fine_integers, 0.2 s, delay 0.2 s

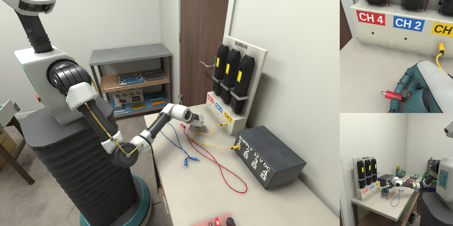R 494 -366 25, 24 45 -86, 83 -55 -5, 2, tips 18 34 107, 18 56 108, 6 45 63, -10 42 56, -22 41 51. Base. Camera -114 -837 660, 54 60 -59, 72 -69 -3
49386,-36555,2537,-24542,-12955,-6359,161,1784,3381,10651,1848,5614,10822,614,4470,6270,-980,4230,5575,-2169,4131,5085,0,0,0

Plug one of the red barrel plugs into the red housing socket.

50980,-35897,5163,-25620,-8730,-6643,0,1873,4165,10283,2053,4846,10367,614,4473,6261,-990,4318,5544,-2128,4133,5074,13,-5,3
